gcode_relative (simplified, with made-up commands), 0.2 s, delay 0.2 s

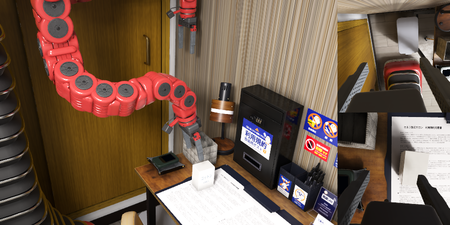R 508 -328 135, 26 -1 -97, -5 -100 0, 74. L 706 51 386, 0 0 -100, 0 -100 0, 80. Camera -80 -1145 810, 45 77 -46, 87 -50 1

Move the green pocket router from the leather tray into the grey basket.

T1 G91 G1 X-9.0 Y36.1 Z-14.3 A-0.2 B4.0 C0.9 S75.9
T2 G91 G1 X0.3 Y0.0 Z-0.2
